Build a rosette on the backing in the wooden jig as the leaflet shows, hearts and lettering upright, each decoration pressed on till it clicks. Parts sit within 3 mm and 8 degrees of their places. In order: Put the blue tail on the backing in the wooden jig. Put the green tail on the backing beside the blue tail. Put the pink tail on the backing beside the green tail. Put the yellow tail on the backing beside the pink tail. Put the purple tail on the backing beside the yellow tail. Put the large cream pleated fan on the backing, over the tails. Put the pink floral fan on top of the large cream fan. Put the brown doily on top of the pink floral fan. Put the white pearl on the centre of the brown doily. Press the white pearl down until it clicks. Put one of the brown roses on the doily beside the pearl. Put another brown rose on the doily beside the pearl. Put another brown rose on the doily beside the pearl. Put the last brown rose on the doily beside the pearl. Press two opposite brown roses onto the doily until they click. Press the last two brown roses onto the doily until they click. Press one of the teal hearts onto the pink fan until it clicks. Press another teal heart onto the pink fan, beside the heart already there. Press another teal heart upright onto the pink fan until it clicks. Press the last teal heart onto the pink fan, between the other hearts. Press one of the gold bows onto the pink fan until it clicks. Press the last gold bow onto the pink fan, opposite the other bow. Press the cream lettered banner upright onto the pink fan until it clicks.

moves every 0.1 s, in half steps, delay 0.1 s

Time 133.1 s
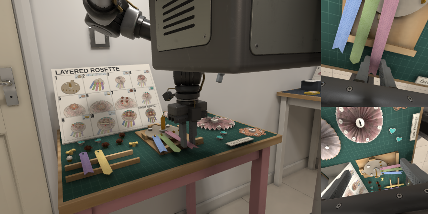C513 R544522443472595486545500410110e624449452 L517565391499600499589501545021e464468398

L500506500
L500506500
hold
hold
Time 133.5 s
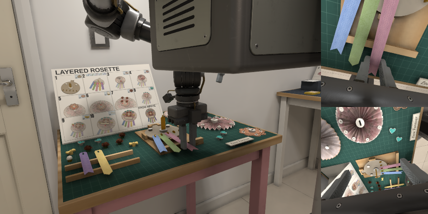C513 R544522443472595486545500410110e624449452 L517566391499600499589501545021e464469398

hold
L498500500500500500510
L498500500500500500506
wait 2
L500492498
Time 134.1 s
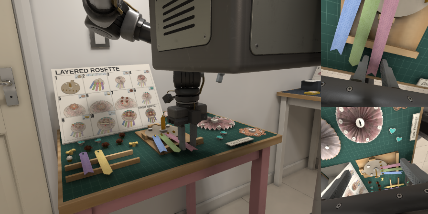C513 R544522443472595486545500410110e624449452 L517567391499600500589501545027e464470398

L497476497
L476462488
L441458472
L410462454
